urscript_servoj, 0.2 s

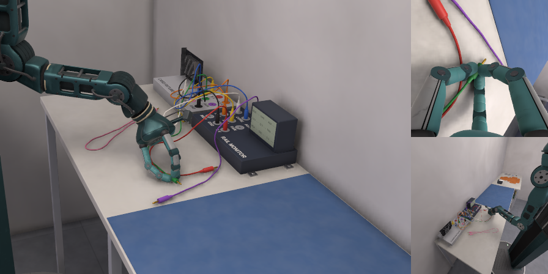R joints 55 -10 97 10 -47 89, 240 -344 16, -16 -71 -69, -92 -14 36, 5, tips 0 -12 152, 5 3 148, -12 7 152. Torso joints 779. Base. Camera -589 -1072 677, 71 54 -45, 63 -77 6
servoj([0.9634, -0.1819, 1.6966, 0.1726, -0.8216, 1.5560])
rq_move(247)
set_thumb([0.000, -0.012, 0.152])
set_index([0.005, 0.003, 0.148])
set_middle([-0.012, 0.007, 0.152])
set_torso([0.779])
set_base([0.000, 0.000, 0.0000])

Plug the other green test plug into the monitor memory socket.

servoj([0.9672, -0.1851, 1.7180, 0.1727, -0.8439, 1.5575])
rq_move(255)
set_thumb([0.000, -0.006, 0.149])
set_index([0.004, 0.002, 0.148])
set_middle([-0.004, 0.002, 0.147])
set_base([0.000, 0.000, -0.0001])
